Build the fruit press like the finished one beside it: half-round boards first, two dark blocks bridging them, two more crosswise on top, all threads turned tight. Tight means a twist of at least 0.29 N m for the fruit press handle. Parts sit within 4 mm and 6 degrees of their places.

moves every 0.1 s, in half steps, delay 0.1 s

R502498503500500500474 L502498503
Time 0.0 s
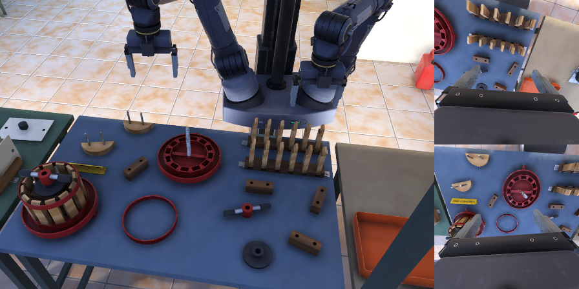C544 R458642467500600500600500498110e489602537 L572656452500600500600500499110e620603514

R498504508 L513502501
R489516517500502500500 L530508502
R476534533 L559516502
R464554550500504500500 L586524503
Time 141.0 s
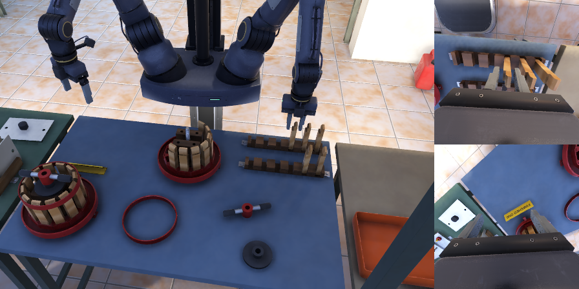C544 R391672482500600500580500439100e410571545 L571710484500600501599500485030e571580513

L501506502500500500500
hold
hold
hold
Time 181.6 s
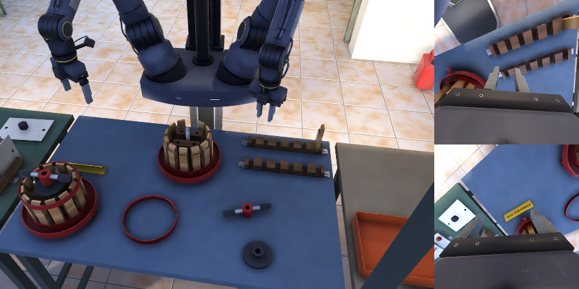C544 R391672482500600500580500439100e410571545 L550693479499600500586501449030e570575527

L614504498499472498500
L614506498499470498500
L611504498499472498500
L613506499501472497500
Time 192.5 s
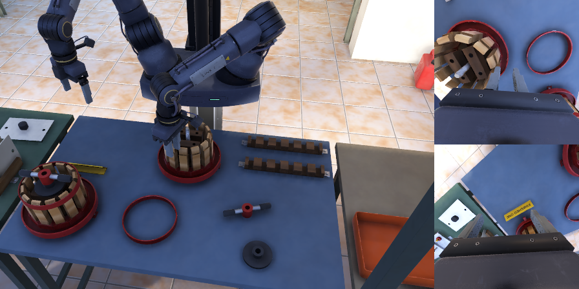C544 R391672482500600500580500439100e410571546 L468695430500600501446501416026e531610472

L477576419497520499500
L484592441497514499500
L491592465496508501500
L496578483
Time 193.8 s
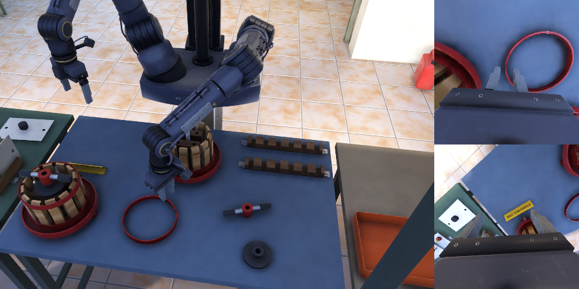C544 R391672482500600500580500439100e409571546 L465722419500600500438500422026e521632465

L502544503500500500474
L501538502
L501526502
L501512502498500501500
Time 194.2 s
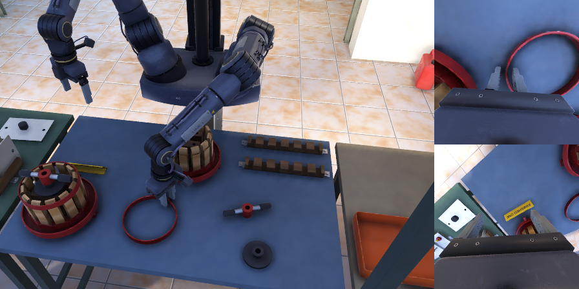C544 R391672482500600500580500439100e409571546 L465729419500600501438501422010e519637464

hold
hold
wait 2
L501482502
L501462502
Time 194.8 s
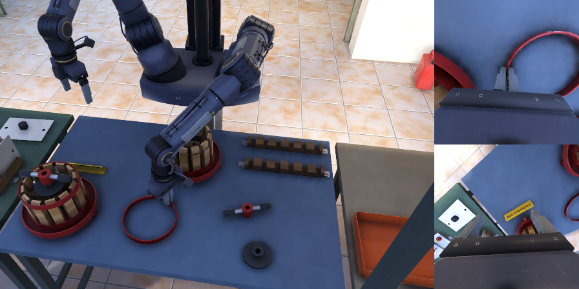C544 R391672482500600500580500439100e410571546 L465729419500600500438500422003e520637464

L501428502e512462504
L502400503e519448507
L509384506498504501500
L513384516498512501500
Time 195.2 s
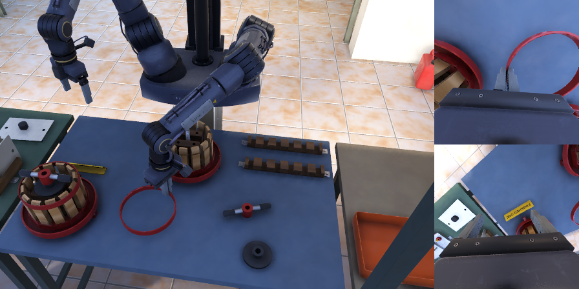C544 R391672482500600500580500439100e410571546 L465711420500600500437500422004e523626466

L527392530498522501500
L541402547500534500500
L557422563500546500500
L564438578500556500500
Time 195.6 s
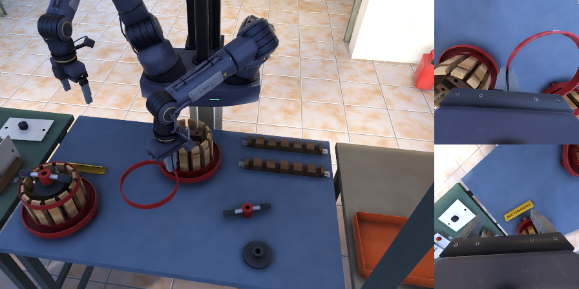C544 R391672482500600501580500439100e410571546 L472692428500600500421500438004e534611471

L573452584500560500500
L574458585501562502500e594452541
L573460584501562502500e589460544
L571462585501562502500
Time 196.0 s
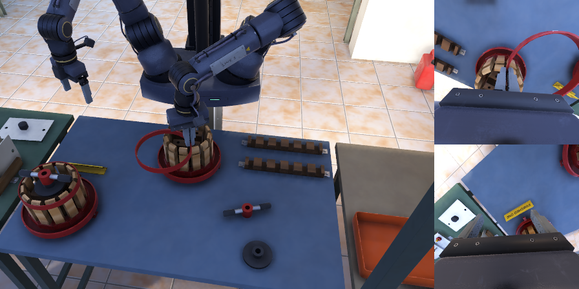C544 R391672482500600501580500439100e410571546 L486683445500600500403500477004e552600479

L564472578500554500500
L555490569501546502500
L539522548501534502500
L526546531501522502500
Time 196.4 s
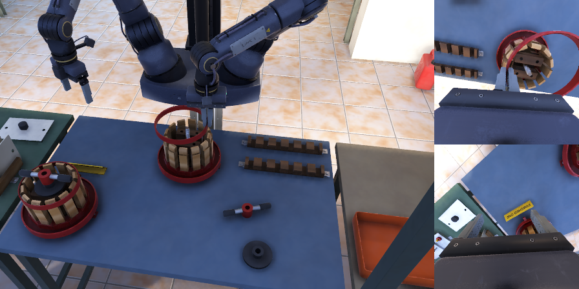C544 R391672482500600500580500439100e410571546 L498681458500600500401500510004e564594488

L512548514501510502500
L504534507
L499516503
hold
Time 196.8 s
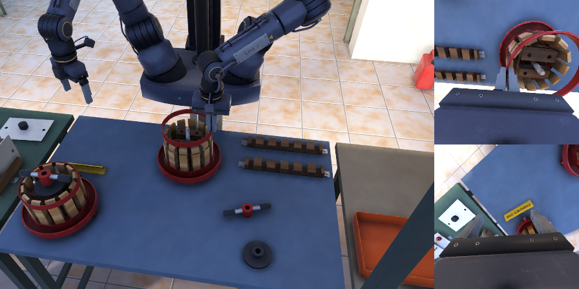C544 R391672482500600500580500439100e410571546 L499689460500600500401500515004e565597486

hold
hold
L502502503500500500500
L504506502499500498500
L502508503498500494500
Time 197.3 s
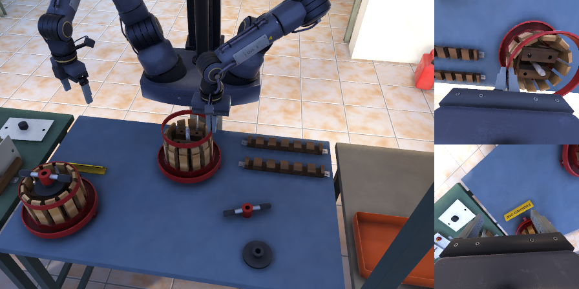C544 R391672482500600500580500439100e410571546 L499690460501600500401501515004e564597486

L501508502497500492500
L499510503498500494500
L499512503498500494500
L499510503
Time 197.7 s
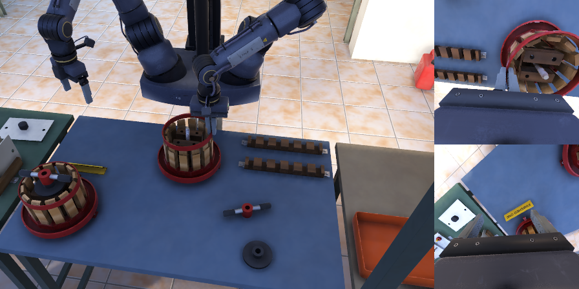C544 R391672482500600500580500439100e410571546 L499693460507600499401507515004e560597484

L498508501
L501504502500500500500
L501500502
hold
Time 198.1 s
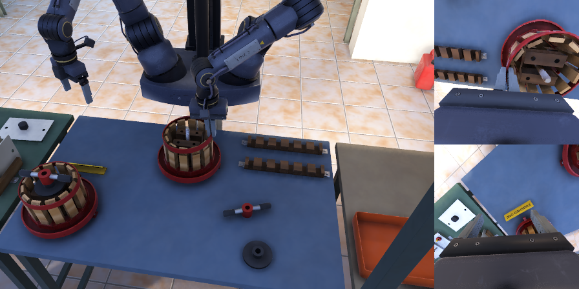C544 R391672482500600500580500439100e410571546 L499694460509600498402509515004e559598483

hold
L501498502500500500512
hold
hold
hold
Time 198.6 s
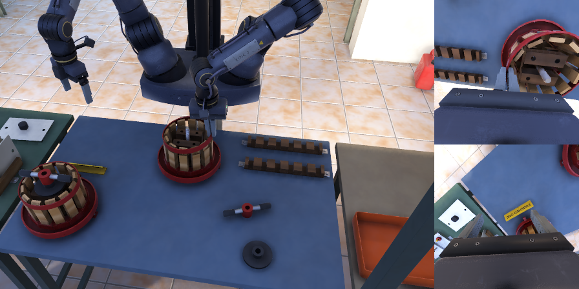C544 R391672482500600500580500439100e410571546 L499694460510600498402510515011e559598482

hold
hold
L501492502
L502476499500498500500
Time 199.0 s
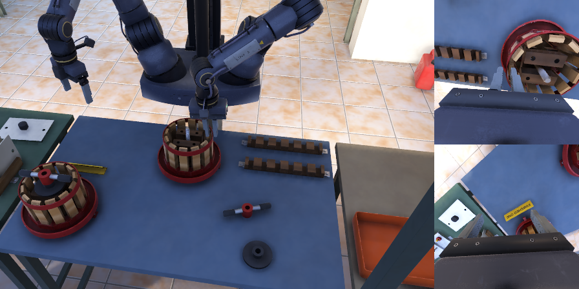C544 R391672482500600500580500439100e410571546 L499694460509600499402509515016e559598483

L506468491501488502540
L510470479501474502500
L516488463504456502500
L524506446504438502500
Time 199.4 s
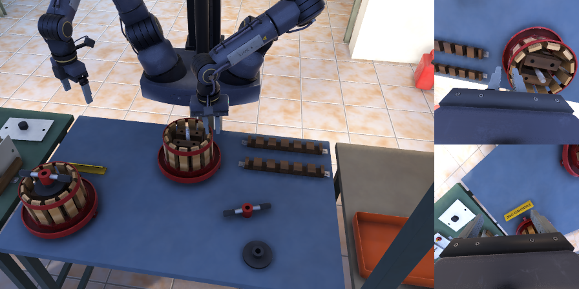C544 R391672482500600500580500439100e410571546 L501689456508600501400508497036e560596484

L527520436504428502500e506528479
L528524431505422504500
L528524431503420505500
L528524431503420505500
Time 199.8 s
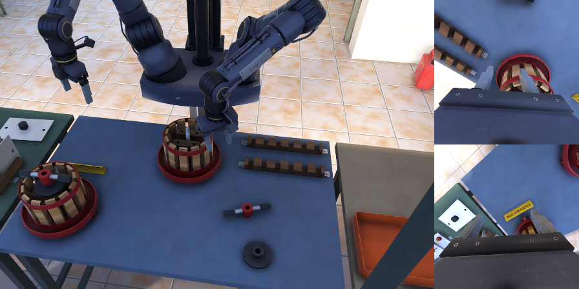C544 R391672482500600500580500439100e410571546 L507694440502600508419507441056e561602480

L527524429502420506500
L526524427501422504500
L526524427501422504500
L526524430499424506500
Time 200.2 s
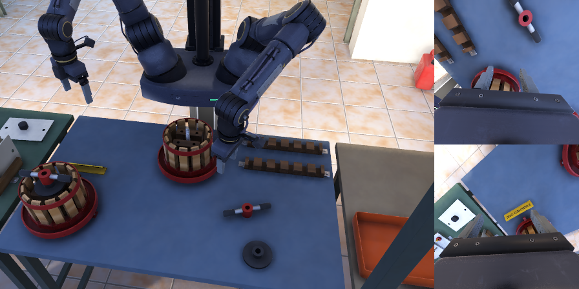C544 R391672482500600500580500439100e409571546 L512699427495599509457506410056e561608476

L527524429497424507500
L528524426497422507500
L527522425496422505500
L528524423496422505500
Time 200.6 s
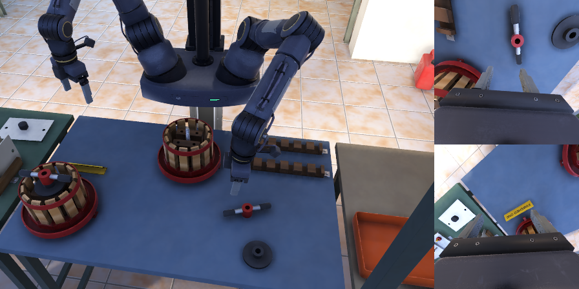C544 R391672482500600500580500439100e409571546 L517704411487599503510504401056e560614473

L528522423496422505500e491538479
L529524425495422503500
L531524427495422503500
L529522425492422503500
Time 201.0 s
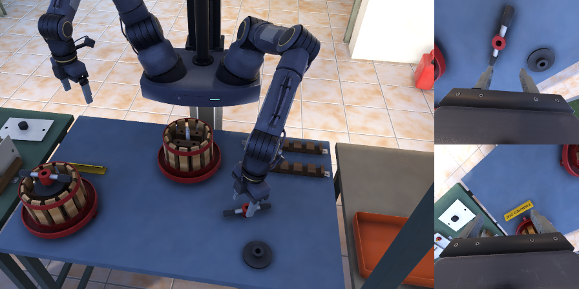C544 R391672482500600500580500439100e410571546 L523709395486599492561503421056e557621468

L532522426492422503500
L531522427493424500500
L529522432494428499500
L524516446494440499500
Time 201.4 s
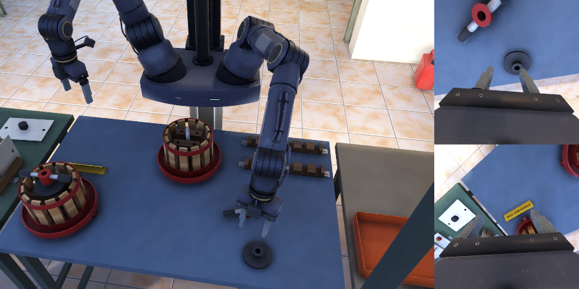C544 R391672482500600500580500439100e410571546 L529714380492598482593500464056e549631464

L518514462496456501500
L512514478496474501500
L506512491497488499500
hold
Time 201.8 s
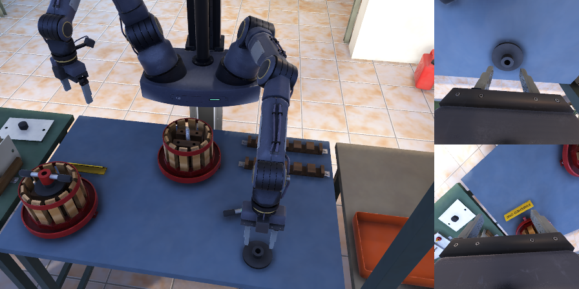C544 R391672482500600500580500439100e409571546 L532717374497598478599500485056e545639462

L501500502
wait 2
L501510502
L501522502
L502538503
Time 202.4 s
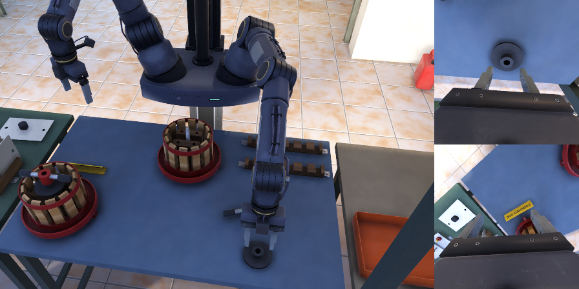C544 R391672482500600500580500439100e409571546 L532719374497598478599500485056e544641462

L502544503500500500460
L502540503500500500460
L501524502500500500460
L499510503500500500460
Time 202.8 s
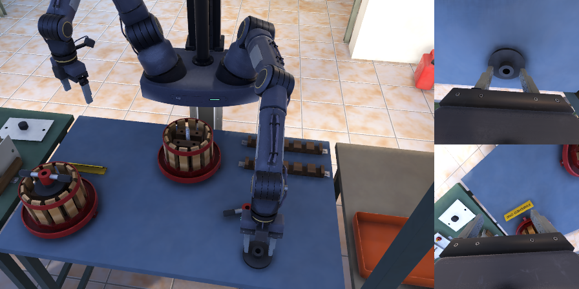C544 R391672482500600500580500439100e409571546 L532727374497598478599500485045e544646461

L499502503500500500462
hold
hold
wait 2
L501484502
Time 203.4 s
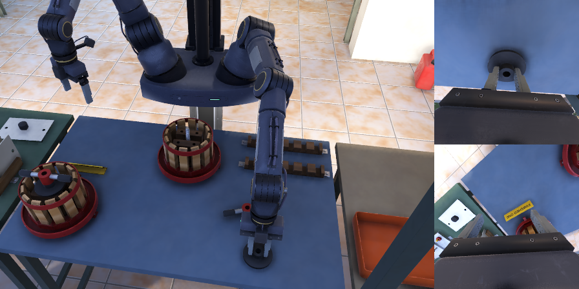C544 R391672482500600500580500439100e410571546 L532728374497598479599500485032e543647461

L501464504
L497428509498500501500
L491402518
L480394535
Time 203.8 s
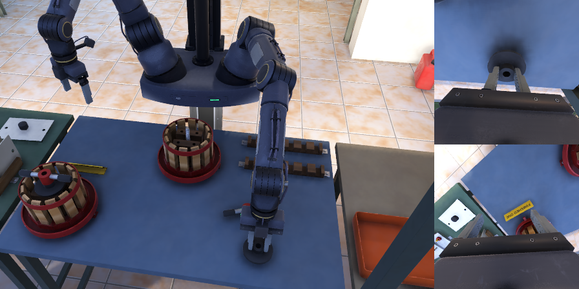C544 R391672482500600501580500439100e409571546 L531716375497598478599500485032e546636462

L469404554
L459424575e516392538
L452442587e512402543
L447456593e503414544
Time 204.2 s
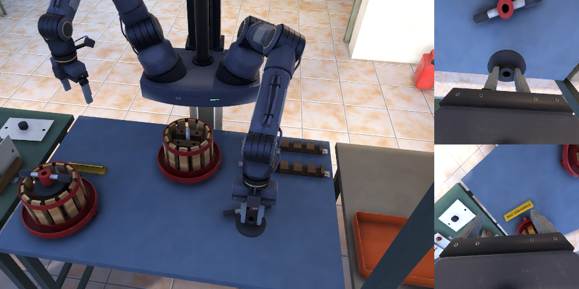C544 R391672482500600501580500439100e409571546 L523701389497598478599500485032e549613471

L447464593
L445468597
L445470597
L445468597
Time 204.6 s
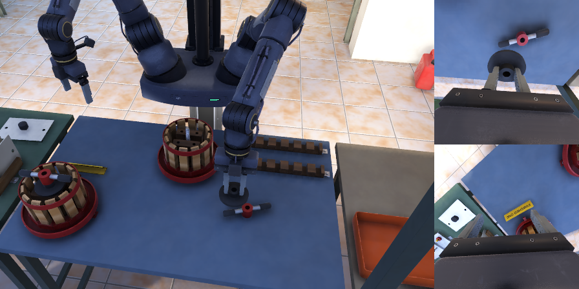C544 R391672482500600501580500439100e409571546 L512695408497598478599500485032e547597480

L445468597
L446468596
L445468597
L445468597
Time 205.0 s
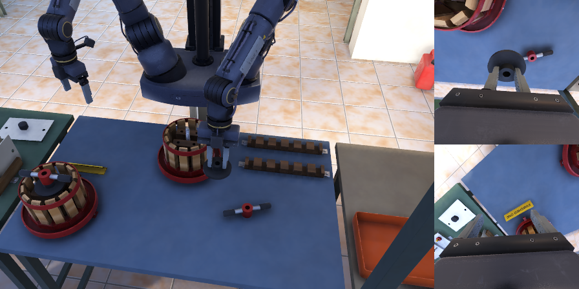C544 R391672482500600501580500439100e410571546 L499688430497598478599500485032e543586491

L445468597
L445468597
L446468596
L447470593
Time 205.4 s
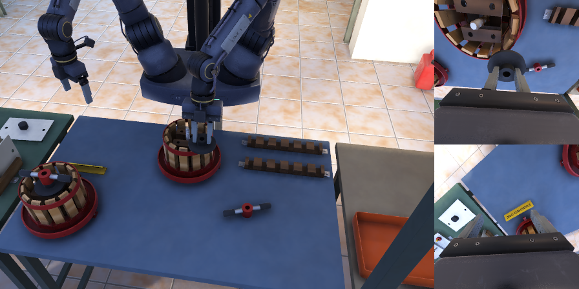C544 R391672482500600501580500439100e410571546 L489683447497598478599500485032e539579501

L451474588e488480532
L461488572502500499500e486488519
L472504555
L485518532
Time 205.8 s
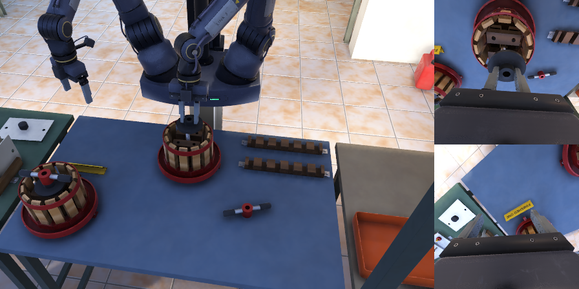C544 R391672482500600500580500439100e410571545 L480680462498598479599499485032e535576506

L494522513
L501514504
hold
hold
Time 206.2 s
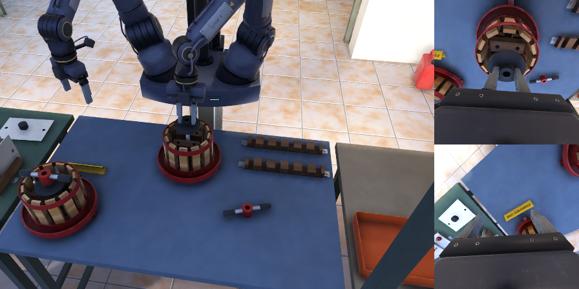C544 R391672482500600500580500439100e410571545 L479684463497598479599500485032e533576505

hold
L502500499
L501504497
L502510499
L501514502
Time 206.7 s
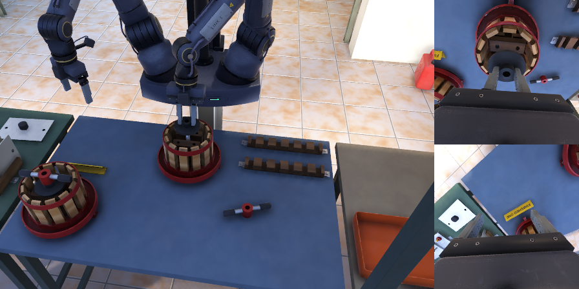C544 R391672482500600500580500439100e410571545 L479685463497598479599499485032e532577504

L502518503
L501524502
L501534502
L501538502
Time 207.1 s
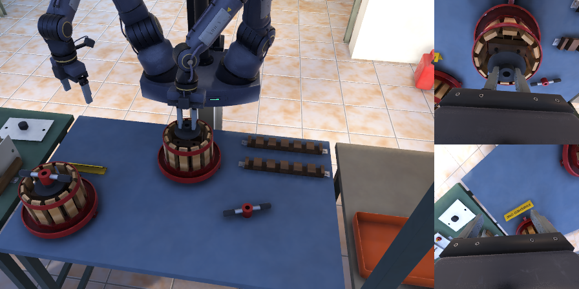C544 R391672482500600500580500439100e410571545 L479691463497598479599499485032e529578502

L502534503
L502522503
L502510503
hold
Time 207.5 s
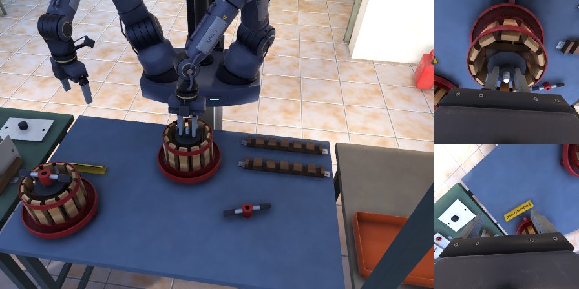C544 R391672482500600500580500439100e410571545 L479697463497598479599500485032e526580500

hold
hold
hold
L501500502500500500512
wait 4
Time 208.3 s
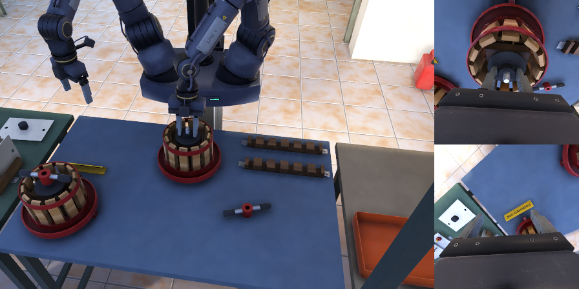C544 R391672482500600500580500439100e410571545 L479697463497598479599499485044e526580500

hold
L504490502
L504472502
L507450496500494500500
L516432487500486500500
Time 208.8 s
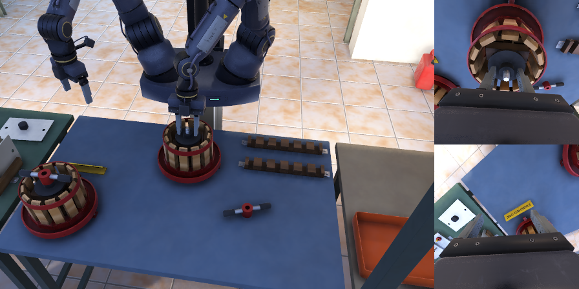C544 R391672482500600500580500439100e410571545 L479693463497598479599499486044e529578502

L529444471503470501514
L545476456506452501500
L558514440508436502500
L566538430508426502500
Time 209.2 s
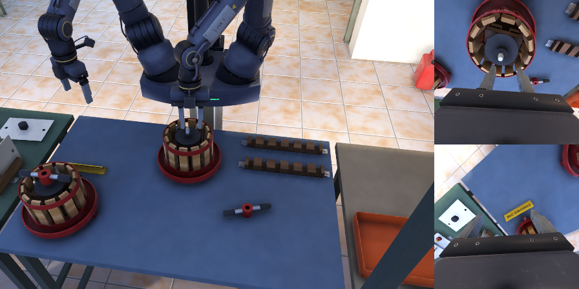C544 R391672482500600500580500439100e410571545 L486685456502598482599500511056e533578502

L573550425508420502500
L572552428507420503500
L571552426506420506500e502546441
L568552426504420507500e508552440
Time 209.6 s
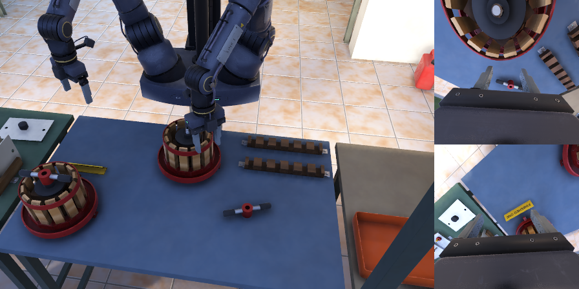C544 R391672482500600500580500439100e410571545 L500695440508599491578499563058e531586491

L568552426504420507500
L570554425503420508500
L565552425501422509500
L565552425501422509500
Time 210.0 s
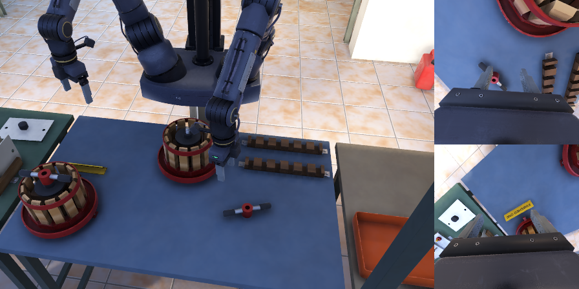C544 R391672482500600500580500439100e410571546 L514706425506600499532499595058e533598479

L557544433500432507500
L550536445497444507500
L534528461496460505500
L520524479499476503500
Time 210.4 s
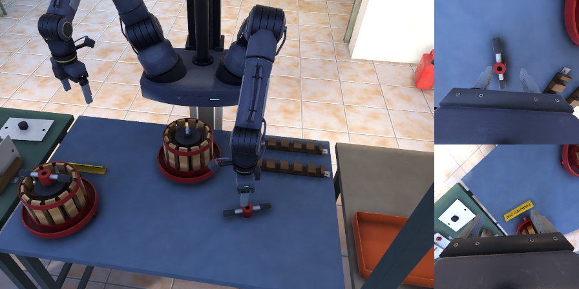C544 R391672482500600500580500439100e410571546 L525715411501600500486500599058e536609472

L509516492499488503500
hold
hold
L498498501
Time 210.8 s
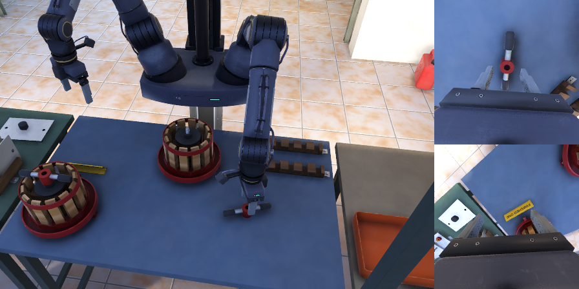C544 R391672482500600500580500439100e410571546 L527718409500600500478500598058e537611470

hold
L501504502
L502516503
L503530505
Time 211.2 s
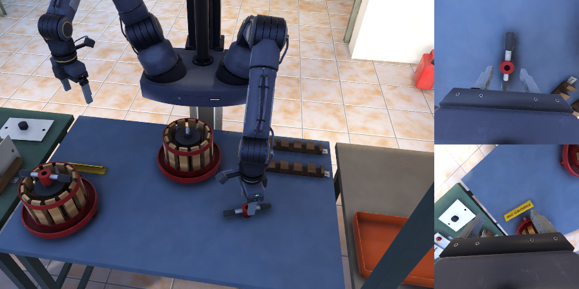C544 R391672482500600500580500439100e410571546 L527719409500600500479500598058e537612470

L502542503
L504542502499500498460
L503534501499500498460
L501518502500500500460
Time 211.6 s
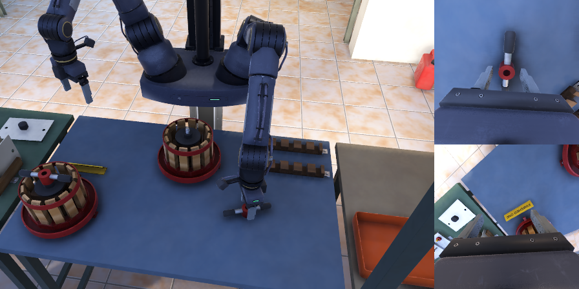C544 R391672482500600500580500439100e410571546 L527727410500600500479500598058e536617468

hold
L501500502500500500460
L501498502500500500462
hold
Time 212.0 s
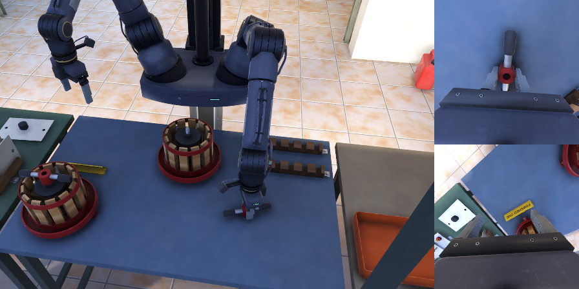C544 R391672482500600500580500439100e410571546 L527729410500600500479500598034e536618467

hold
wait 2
L501484502
L501464502
L498432504
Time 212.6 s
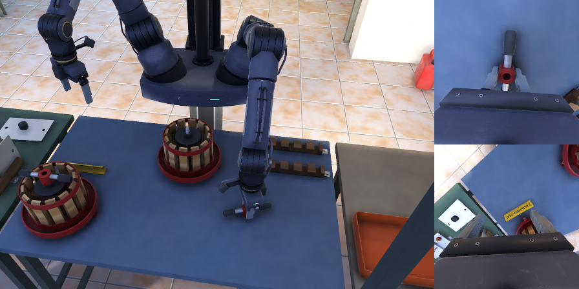C544 R391672482500600501580500439100e410571546 L527726409500600500479500598034e536616468

L496408508500502500500
L487394516500504500500
L478396529500506500500
L462410544500508500500e498434547
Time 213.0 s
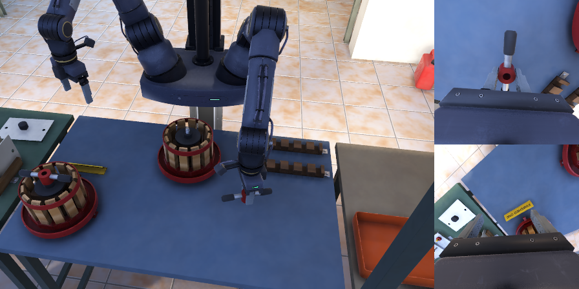C544 R391672482500600501580500439100e410571546 L524704414500600500482500598034e536603476

L450424558500510500500
L438442570500514500500
L434454578500516500500
L432462582502516499500
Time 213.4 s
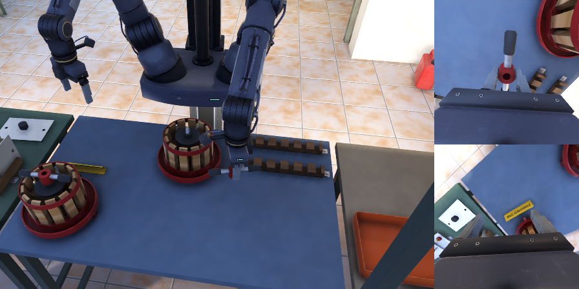C544 R391672482500600501580500439100e410571546 L513694425500600500490501599034e533590486

L430464583503514501500
L431466580501514502500
L432466582500516500500
L430466583500516500500
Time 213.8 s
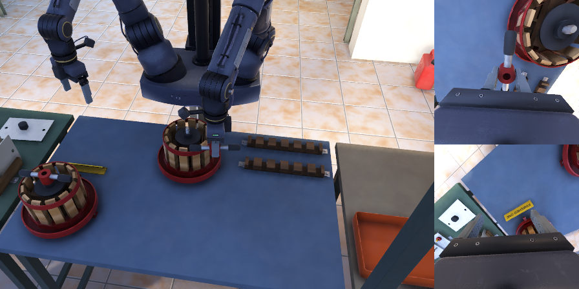C544 R391672482500600501580500439100e410571546 L498688442500600500501500600034e529582497

L432466579500516500500
L434466578501514502500
L440472572500514500500
L451486559500512500500
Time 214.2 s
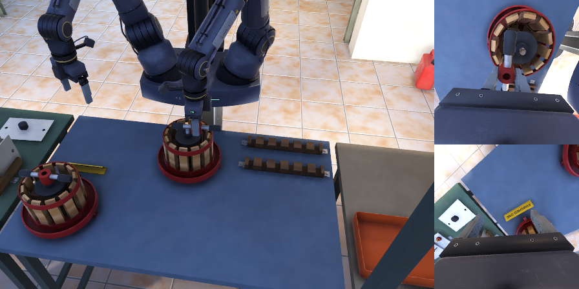C544 R391672482500600500580500439100e410571546 L483681459501600500512500599034e526577505

L466506542502508499500
L482518524
L493522512501502502500
L501512504
